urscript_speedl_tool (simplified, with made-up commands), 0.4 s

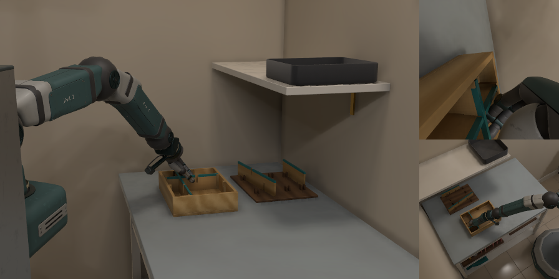R -65 498 1646, 58 79 22, -28 -6 96, 16, tips 15 31 124, 24 62 125, 6 62 125. Base. Camera 1350, 0 22 97, 100 0 0

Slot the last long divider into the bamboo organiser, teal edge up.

speedl(in_tool([-0.032, 0.003, -0.040, 0.00, 0.00, 0.00]), a=5)
rq_move(211)
set_thumb([0.000, 0.000, 0.000])
set_index([0.000, 0.000, 0.000])
set_middle([0.000, 0.000, 0.000])
set_base([0.000, 0.000, 0.000])
